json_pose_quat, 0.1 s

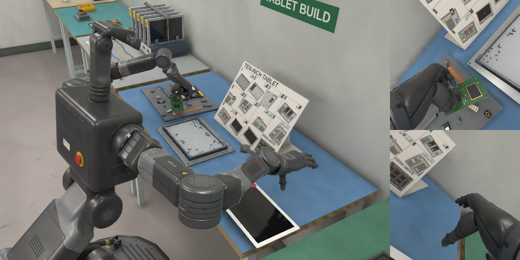R 475 -480 105, 41 -8 -91, 91 -4 42, 96, tips 15 -12 123, 21 106 124, 4 106 125, -13 107 122, -28 104 102. L 545 212 60, -17 3 -99, -87 47 16, 0, tips 18 -35 106, 19 -54 108, 7 -45 63, -10 -42 56, -22 -42 51. Base. Camera -371 -975 878, 54 64 -55, 77 -64 1
{"right": {"position": [0.475, -0.480, 0.105], "rotation": [0.176, 0.710, 0.671, 0.124], "gripper": 0.096, "thumb": [0.015, -0.012, 0.123], "index": [0.021, 0.106, 0.124], "middle": [0.004, 0.106, 0.125], "ring": [-0.013, 0.107, 0.122], "little": [-0.028, 0.104, 0.102]}, "left": {"position": [0.545, 0.212, 0.060], "rotation": [0.063, 0.510, -0.856, -0.056], "gripper": 0.000, "thumb": [0.018, -0.035, 0.106], "index": [0.019, -0.054, 0.108], "middle": [0.007, -0.045, 0.063], "ring": [-0.010, -0.042, 0.056], "little": [-0.022, -0.042, 0.051]}, "base": [0.000, 0.000, 0.000]}

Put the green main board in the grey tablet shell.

{"left": {"position": [0.528, 0.185, 0.059], "rotation": [0.079, 0.432, -0.897, -0.055], "thumb": [0.018, -0.040, 0.103], "index": [0.020, -0.048, 0.105]}}
